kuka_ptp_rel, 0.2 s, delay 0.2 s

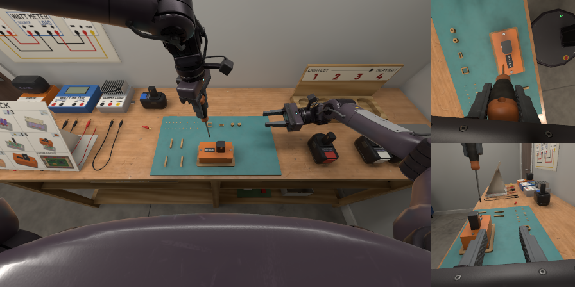R joints 62 53 -85 61 -40 75 -153, 546 -213 1038, 0 99 -11, 100 0 0, 46. L joints 135 18 -125 102 -54 38 -112, 472 38 1170, 0 -12 -99, -95 30 -3, 33. Torso joints 832. Base. Head 0 58. Camera 124 -3 1529, 53 0 -85, 0 -100 0

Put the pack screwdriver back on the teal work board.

R: PTP_REL {A1 -0.02, A2 0.05, A3 0.02, A4 0.05, A5 -0.01, A6 0.00, A7 -0.02}
L: PTP_REL {A1 -4.58, A2 1.74, A3 1.71, A4 -2.59, A5 4.04, A6 -1.41, A7 2.21}
L: GRIP(24.0)
